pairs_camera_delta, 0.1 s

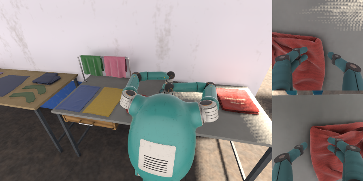R 226 168 1204, -9 80 59, -96 -24 18, 54, tips 0 -36 146, 12 35 147, -12 35 147. L 275 59 1365, -9 81 58, 96 23 -17, 54, tips 0 36 145, 12 -35 147, -12 -35 146. Base. Camera 1683, -6 -83 -55

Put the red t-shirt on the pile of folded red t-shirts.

R: position x=+0 y=+7 z=+4 grip=+1 thumb thumb_x=+0 thumb_y=+0 thumb_z=+0 index index_x=+0 index_y=+0 index_z=+0 middle middle_x=+0 middle_y=+0 middle_z=+0 | L: position x=-2 y=+7 z=+5 rotation rx=+0.0 ry=-0.4 rz=-0.3 grip=+1 thumb thumb_x=+0 thumb_y=+0 thumb_z=+0 index index_x=+0 index_y=+0 index_z=+0 middle middle_x=+0 middle_y=+0 middle_z=+0
